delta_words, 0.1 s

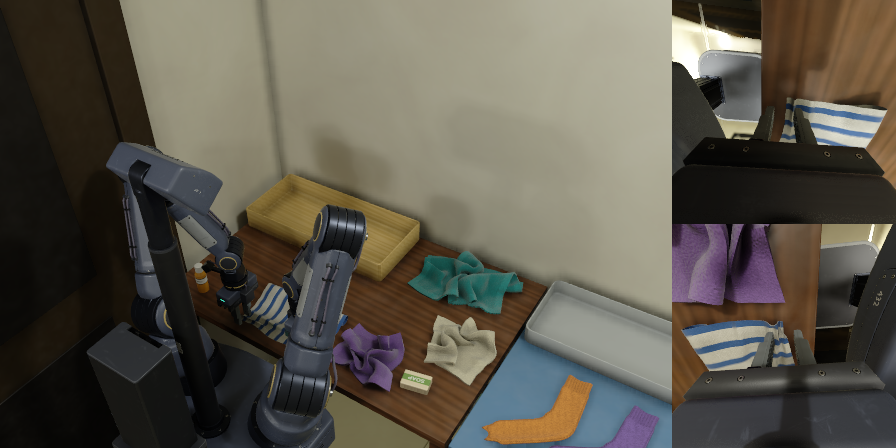R -139 1348 1194, 1 100 2, -57 2 -82, 28. L -321 1348 1305, 1 100 1, 57 -1 82, 28. Base. Camera 1376, -3 63 78, 100 5 0

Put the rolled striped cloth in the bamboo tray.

R up 9 tipnear 1 L right 1 up 8 tipaway 0 B500500500
